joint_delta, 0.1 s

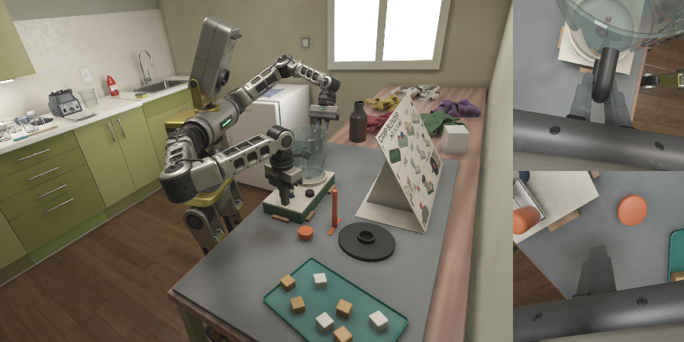R joints 96 63 -87 111 -84 97 -11, 407 -276 1075, 0 0 -100, 86 -50 0, 0. L joints 124 35 -125 89 -33 67 109, 459 99 1132, -13 -47 -87, -96 27 0, 15. Torso joints 475. Base. Camera 620 -995 1589, -34 82 -47, 94 32 -12

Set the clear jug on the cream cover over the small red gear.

R500500500500500500500500 L496504503499503500494486 B500500500
